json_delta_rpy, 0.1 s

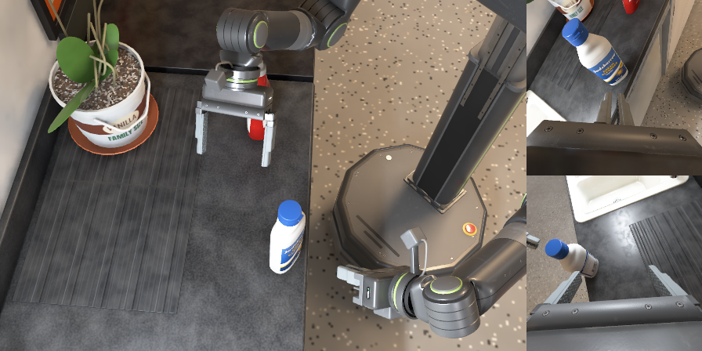R 658 -115 225, 46 41 -79, 53 -84 -12, 110. L 637 162 159, 10 -72 -69, -82 33 -46, 8. Camera 953 305 1037, -33 -37 -87, -76 65 0

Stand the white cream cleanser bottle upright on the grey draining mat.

{"right": {"position": {"x": -2.4, "y": 6.7, "z": 0.4}, "rotation": {"roll": 1.2, "pitch": -1.9, "yaw": 0.8}}, "left": {"position": {"x": 0.0, "y": -2.4, "z": 2.1}, "rotation": {"roll": -3.1, "pitch": 2.0, "yaw": 2.2}, "grip": 0.00}}
